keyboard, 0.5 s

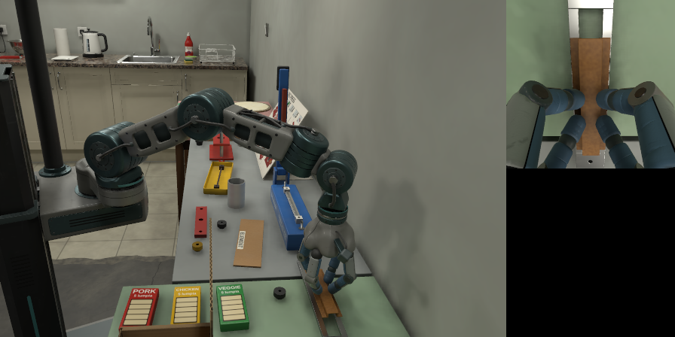R 172 554 700, 0 100 0, -78 0 63, 25, tips 0 -22 157, 22 0 158, 0 22 158, -22 0 158. Base. Camera 608, 1 39 92, 100 -3 0

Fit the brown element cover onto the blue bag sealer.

> r17 x15
